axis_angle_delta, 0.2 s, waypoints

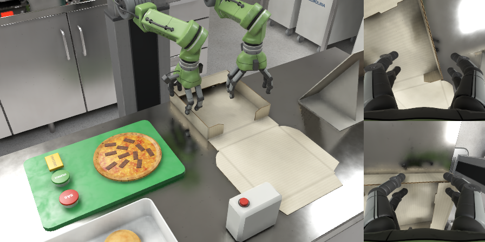R 520 -126 55, -17 0 -99, -98 -6 17, 78, tips 19 -47 147, 18 47 147, -18 56 145, -18 -47 147. L 601 79 73, 2 3 -100, 36 93 3, 108, tips 18 62 147, 18 -62 147, -18 -63 147, -18 63 147. Base. Camera 1381 -633 780, -67 39 -63, 50 87 0

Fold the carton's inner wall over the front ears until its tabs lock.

right position: -0.1 0.0 -0.6; rotation: -0.32 -0.94 -0.13 1.0; gripper: 8.0; thumb: 0.0 -0.1 0.0; index: 0.0 0.0 0.0; middle: 0.0 -0.8 0.2; ring: 0.0 0.0 0.0
left position: -1.2 0.0 1.5; rotation: 0.14 0.99 -0.07 0.5; gripper: 9.2; thumb: 0.0 -0.6 0.0; index: 0.0 1.1 0.0; middle: 0.0 1.2 0.0; ring: 0.0 -1.2 0.0
base: 0.0 0.0 0.0
